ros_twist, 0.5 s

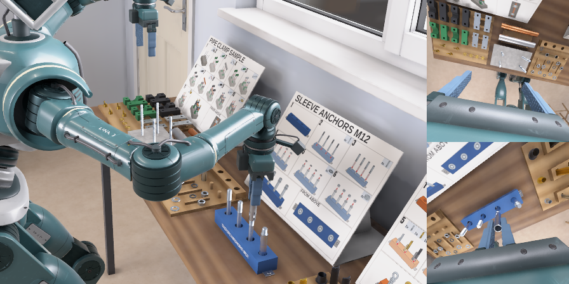R 456 -382 907, -1 0 -100, -27 -96 0, 14. L 402 253 1089, 0 0 -100, 0 -100 0, 110. Base. Camera -84 -1330 1547, 38 82 -42, 92 -40 4

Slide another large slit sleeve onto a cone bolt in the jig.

right_twist: {linear: {x: 0.001, y: -0.001, z: -0.122}, angular: {x: -0.01, y: -0.01, z: 0.00}}
right_gripper: {position: 0.000}
left_twist: {linear: {x: 0.000, y: 0.000, z: 0.000}, angular: {x: 0.00, y: 0.00, z: 0.00}}
left_gripper: {position: 0.110}
cmd_vel: {linear: {x: 0.000, y: 0.000}, angular: {z: 0.000}}
